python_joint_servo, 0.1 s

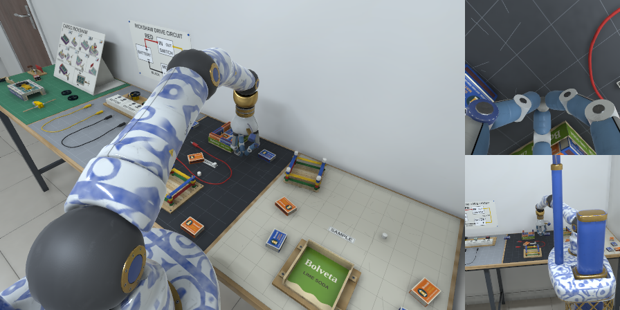R joints -26 71 -12 49 14 61 -96, 647 226 42, 0 1 -100, -36 93 1, 7, tips 0 -11 146, 10 6 146, -11 6 146. Torso joints 586. Base. Camera 25 -224 614, 62 50 -61, 63 -78 0
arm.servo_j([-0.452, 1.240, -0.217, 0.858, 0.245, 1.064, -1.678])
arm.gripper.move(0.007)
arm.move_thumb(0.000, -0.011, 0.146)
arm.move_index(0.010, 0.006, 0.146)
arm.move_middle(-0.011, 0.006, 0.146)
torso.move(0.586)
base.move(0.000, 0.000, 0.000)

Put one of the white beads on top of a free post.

arm.servo_j([-0.464, 1.131, -0.194, 0.974, 0.211, 1.055, -1.786])
arm.gripper.move(0.000)
arm.move_thumb(0.000, -0.001, 0.141)
arm.move_index(-0.002, -0.001, 0.138)
arm.move_middle(0.002, -0.001, 0.138)
